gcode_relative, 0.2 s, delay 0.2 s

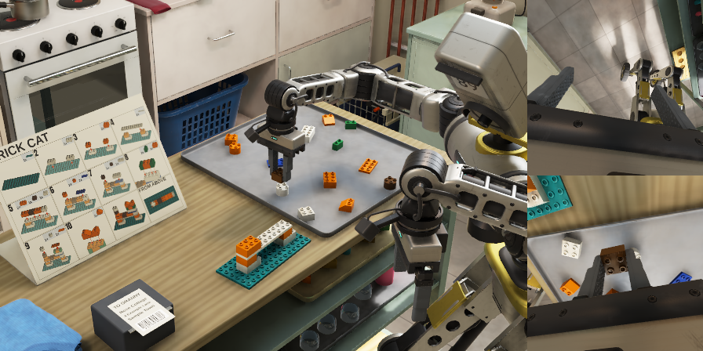R 449 -297 94, 0 0 -100, 69 -72 0, 30. L 319 377 283, 0 0 -100, 0 -100 0, 110. Base. Camera 631 1316 1081, -7 -85 -52, -100 9 0

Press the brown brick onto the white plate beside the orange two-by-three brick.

T1 G91 G1 X14.7 Y46.2 Z5.4 A0.0 B0.1 C0.3 S0.0
